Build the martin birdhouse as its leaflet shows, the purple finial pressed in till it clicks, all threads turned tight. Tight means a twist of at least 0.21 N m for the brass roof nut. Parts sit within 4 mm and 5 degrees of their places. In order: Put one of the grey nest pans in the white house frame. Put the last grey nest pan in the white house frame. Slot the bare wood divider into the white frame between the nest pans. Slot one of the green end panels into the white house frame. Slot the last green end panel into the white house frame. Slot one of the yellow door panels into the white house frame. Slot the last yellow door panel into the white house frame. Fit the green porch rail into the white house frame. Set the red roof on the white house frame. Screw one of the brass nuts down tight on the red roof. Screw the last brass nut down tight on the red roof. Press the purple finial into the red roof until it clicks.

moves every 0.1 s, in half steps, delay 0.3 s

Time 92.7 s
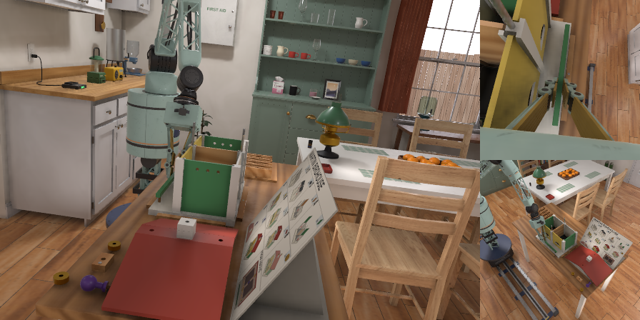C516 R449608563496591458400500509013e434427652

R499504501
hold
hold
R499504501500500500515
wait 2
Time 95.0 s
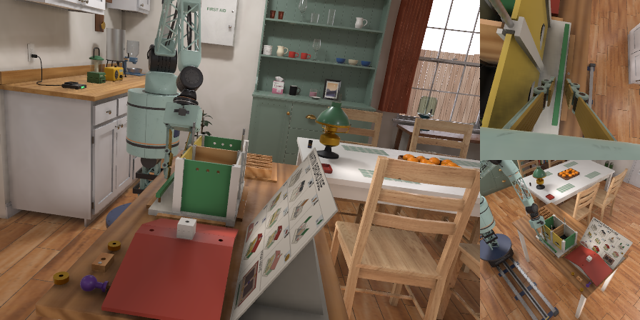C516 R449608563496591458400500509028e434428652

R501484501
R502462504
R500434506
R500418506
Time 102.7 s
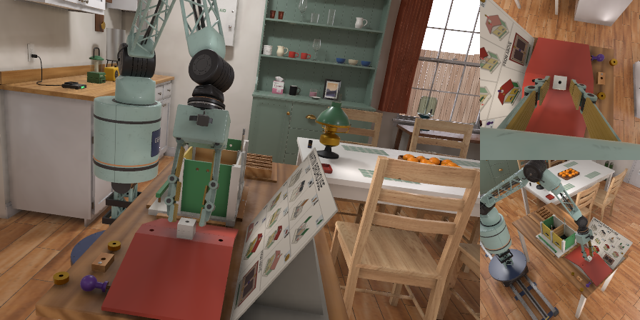C516 R475592449496591458400500509056e442429558

hold
R500500500500498500460
R500500500500500500460
R500500500500500500460
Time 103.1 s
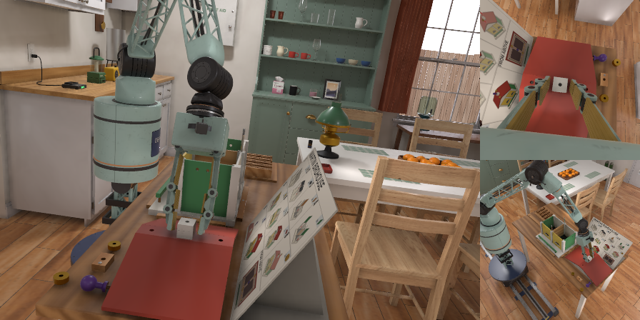C516 R475595448496591458400500509056e443433556

R500500500500500500460
R500500500500500500460
R500500500500500500490
R500500500500500500490
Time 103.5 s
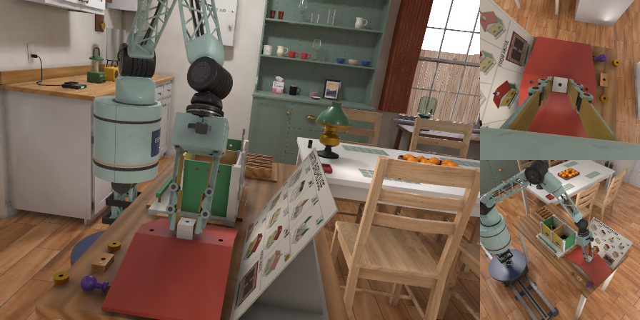C516 R475595448496591458400500509036e443432556

R500500500500500500490
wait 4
R500482500
R500460500
R500426500
R500402500
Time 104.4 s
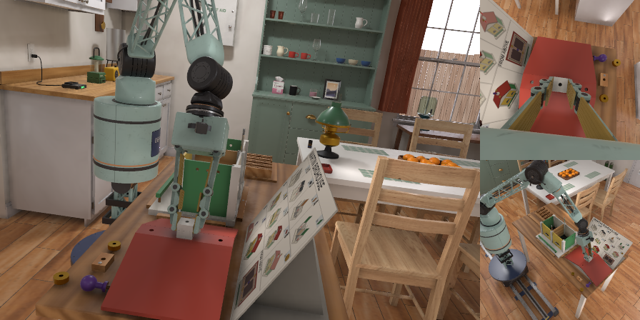C516 R475595448496591458400500509035e443432556

R500388500
R500384500
R501386499
R501386499
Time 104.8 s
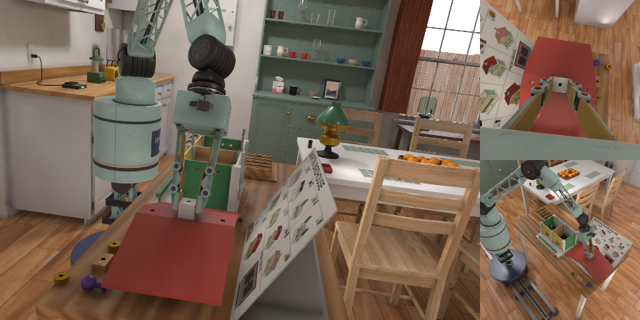C516 R475579448496591458400500509035e440425561

R500384500
R499386504
R499390521
R504400539
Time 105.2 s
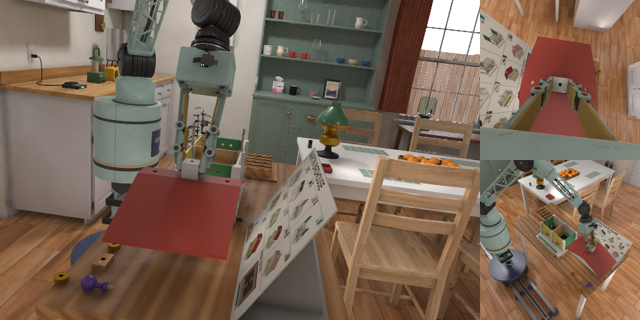C516 R475556448496591459400500509035e436414569

R506416566
R507438589
R508464603
R509484610
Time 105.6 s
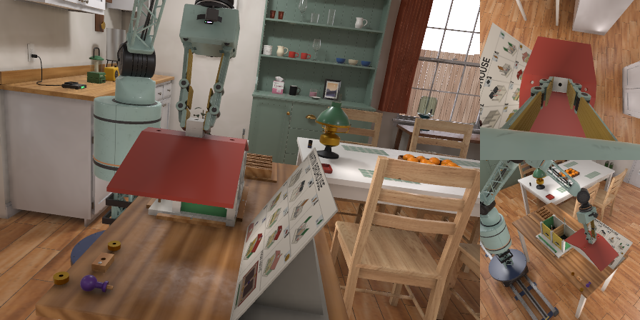C516 R475535453497591458400500509035e432403580

R508496612
R508500612
R508500612
R509498613
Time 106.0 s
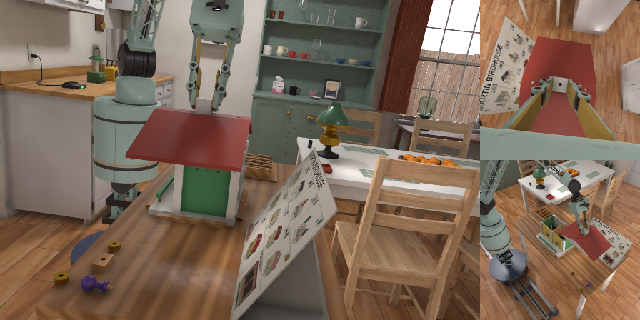C516 R477528475497590456400501509035e430391596

R509500613
R508502612
R509510610
R508514612
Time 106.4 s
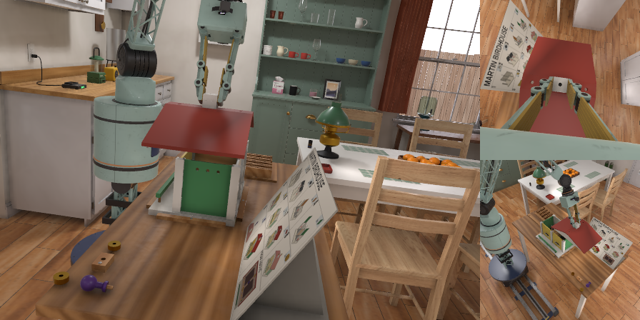C516 R479528498497590456400500509035e429382611

R509524610
R508530609
R509538604
R508540600
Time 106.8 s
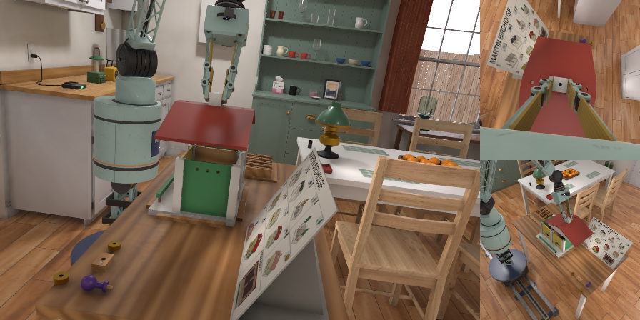C516 R481530520497590456400501509035e427377624

R507540586
R505540568
R501538542
R501536520
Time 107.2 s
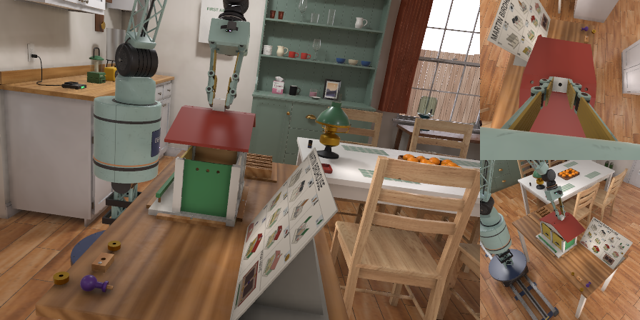C516 R483538541496590456400500509035e429374633

R500522506
hold
hold
hold
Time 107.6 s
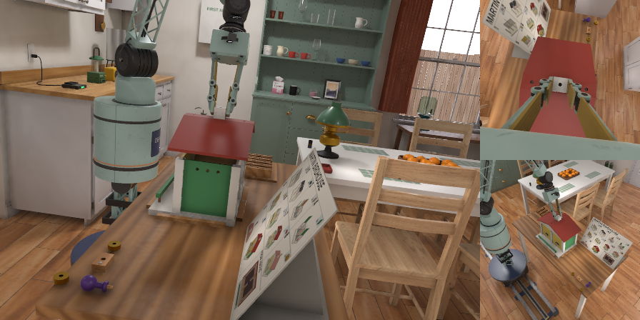C516 R484545549496590457400500509035e433375634

hold
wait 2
R501506501
R500514503
R500518503
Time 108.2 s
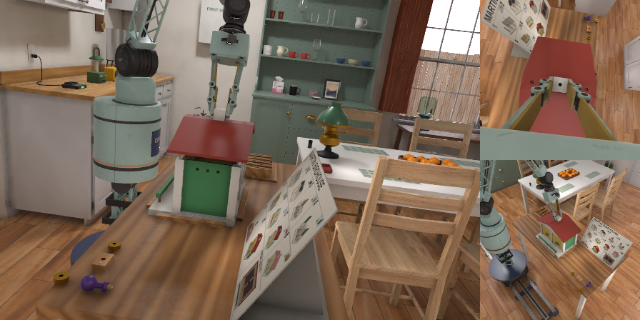C516 R484546549496591458400500509035e433376633

R500516503
hold
R500502500
hold
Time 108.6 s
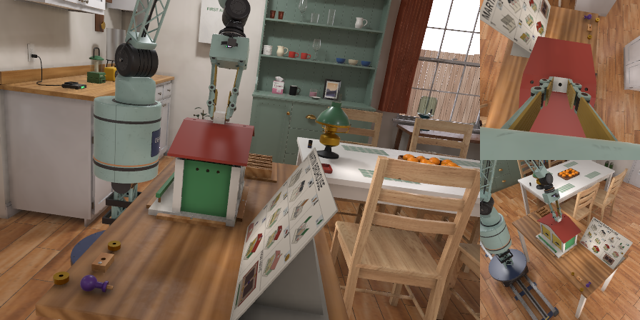C516 R484549549496591458400500509035e435377632

hold
R500504500
R500510500
R500514500
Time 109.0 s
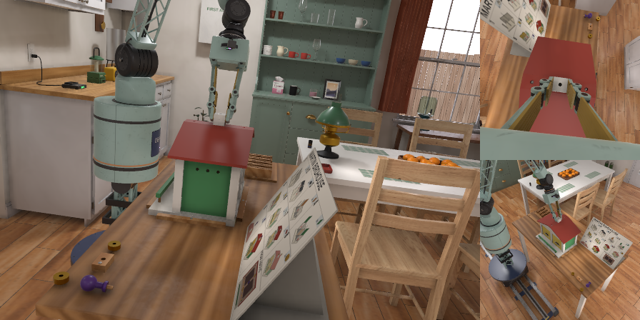C516 R484550549496591458400500509035e436377631

R500510503
R501504501
hold
R500500500
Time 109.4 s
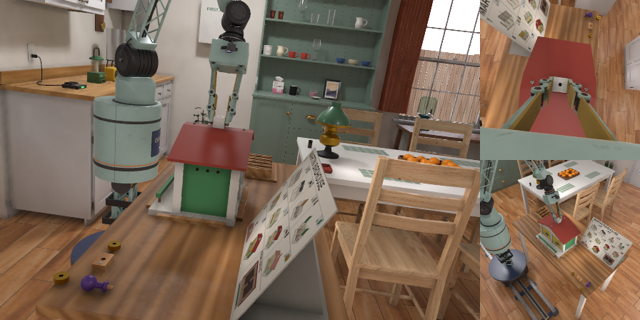C516 R484552549496591458400500509035e437378629

hold
R500502500500500500518
hold
hold
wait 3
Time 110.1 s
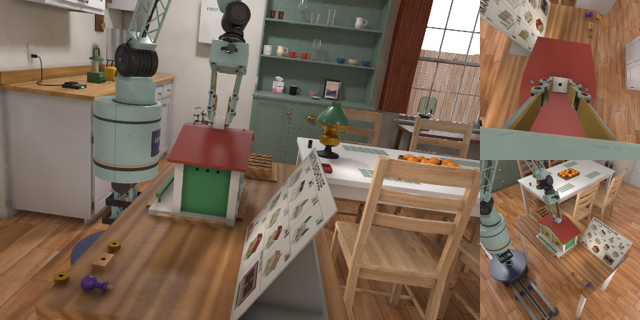C516 R484552549496591458400500509038e438378629

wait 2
R500494503
R500484506
R502468510
R503456511499500499494
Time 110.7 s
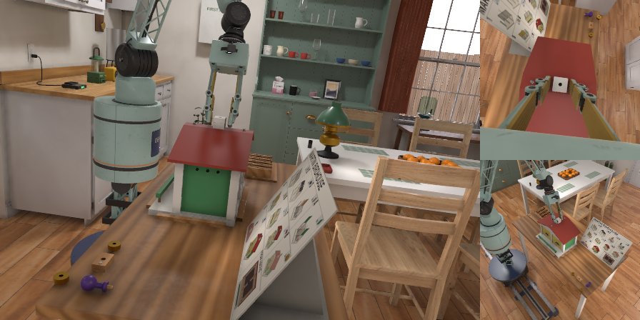C516 R484553549496591458400500509054e438378629

R506444508499498499500
R511440497499496499500
R526444467494492497500
R537456436490486496500
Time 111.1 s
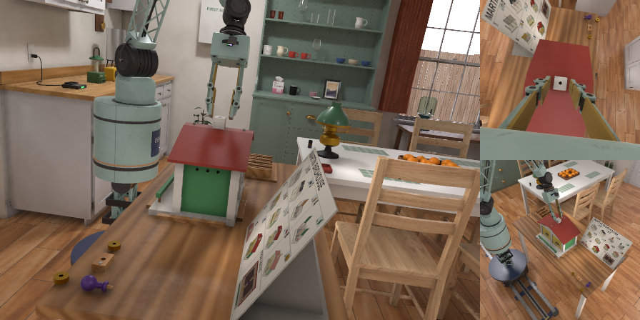C516 R485545551497590457400501509048e434376633

R548468408487480496500
R554478392483478495500
R560488383481474494500
R561494382481472494500
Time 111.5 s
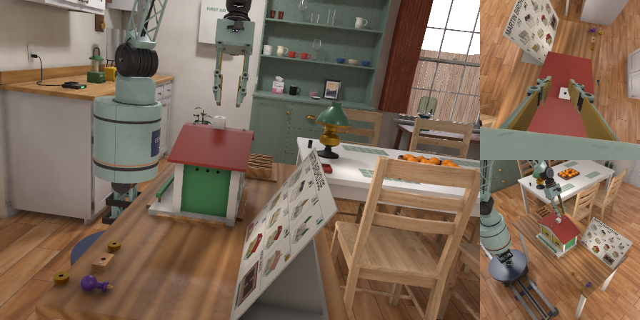C516 R491535543502588453400503501048e429373637

R560496381481468494500
R560500381481466494500
R557506381483462495500
R553512379484458496500
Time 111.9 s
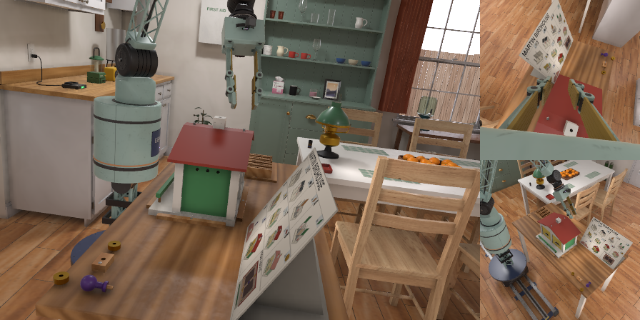C516 R502533519513583446402504483048e433378626

R544526380486452500500
R533534386490450505500
R517528412494460503500
R505518439499470504500
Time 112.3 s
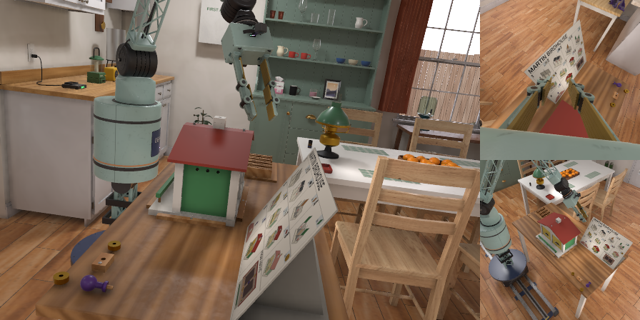C516 R513536496529578445410502456048e437385611

R498516455499476504500
R494524459500480506500
R486536457502478507500
R464560453503470514500
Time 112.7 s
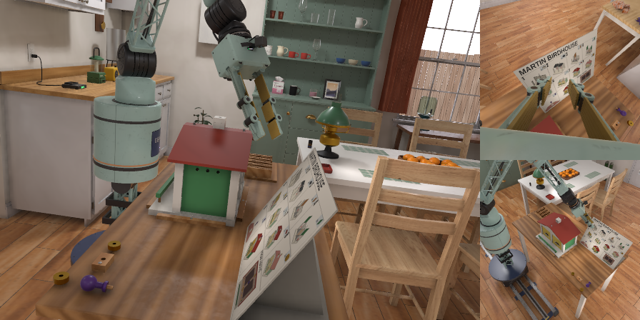C516 R515544480540578452425498434048e437395593

R440582447505464518500
R421590450509464520500
R408584461509468520500
R401580468511472521500
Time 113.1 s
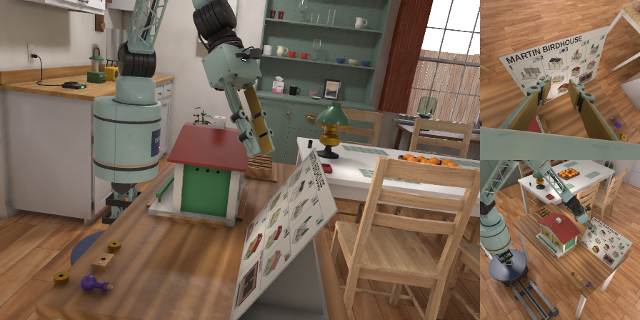C516 R509554471541583462439493421048e435402582

R399578474509476522500
R394570475509480522500
R389568478509484525500
R386564481509486525500
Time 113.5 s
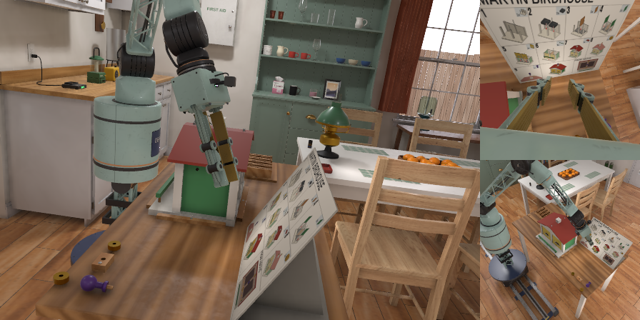C516 R491572463536590477460493408048e429415565

R385560483509486525500
R383556484509486525500
R383556484509488525500
R389556487509490525500
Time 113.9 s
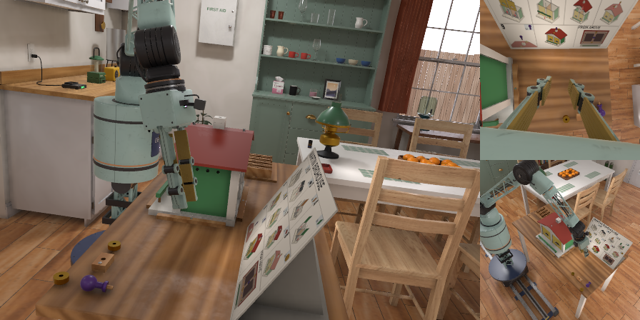C516 R467586459524596488474495404048e422424555

R399556488508492524500
R419550490506494520500
R440542494502496516500
R462528497500498511500
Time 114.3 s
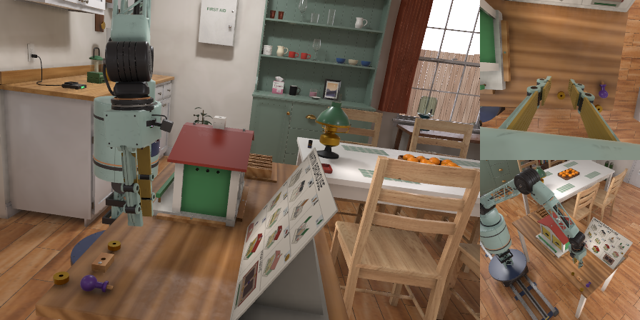C516 R443597456510599497483499401048e416433546

R482516499
R496506499500500506500
hold
R503500500
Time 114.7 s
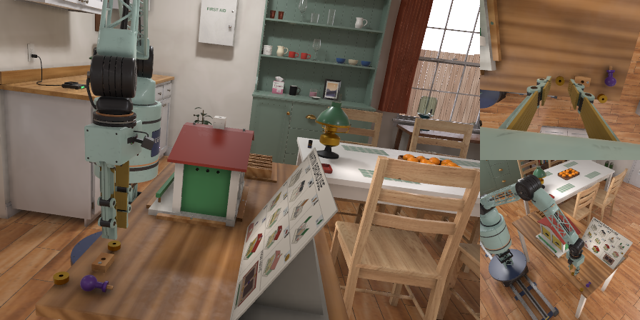C516 R432605455502600500486500401048e412440540

hold
hold
hold
hold
